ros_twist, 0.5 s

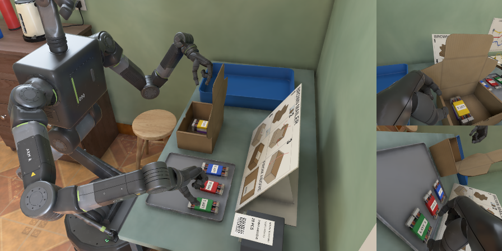R 592 -222 850, 51 2 -86, -4 100 0, 35, tips 15 12 124, 15 81 125, 6 44 74, -10 40 66, -21 39 60. L 470 272 958, 10 -67 -74, -99 0 -14, 15, tips 15 -26 125, 15 -68 125, 6 -44 74, -10 -40 66, -21 -39 60. Base. Camera 770 -780 1617, -26 73 -63, 95 30 -5

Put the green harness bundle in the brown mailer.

right_twist: {linear: {x: 0.021, y: 0.001, z: -0.092}, angular: {x: 0.00, y: 0.00, z: 0.02}}
right_gripper: {position: 0.035}
right_thumb: {thumb_x: 0.000, thumb_y: 0.000, thumb_z: 0.000}
right_index: {index_x: 0.000, index_y: 0.000, index_z: 0.000}
right_middle: {middle_x: 0.000, middle_y: 0.000, middle_z: 0.000}
right_ring: {ring_x: 0.000, ring_y: 0.000, ring_z: 0.000}
right_little: {little_x: 0.000, little_y: 0.000, little_z: 0.000}
left_twist: {linear: {x: 0.000, y: 0.000, z: 0.000}, angular: {x: 0.00, y: 0.00, z: 0.00}}
left_gripper: {position: 0.015}
left_thumb: {thumb_x: 0.000, thumb_y: 0.000, thumb_z: 0.000}
left_index: {index_x: 0.000, index_y: 0.000, index_z: 0.000}
left_middle: {middle_x: 0.000, middle_y: 0.000, middle_z: 0.000}
left_ring: {ring_x: 0.000, ring_y: 0.000, ring_z: 0.000}
left_little: {little_x: 0.000, little_y: 0.000, little_z: 0.000}
cmd_vel: {linear: {x: 0.000, y: 0.000}, angular: {z: 0.000}}
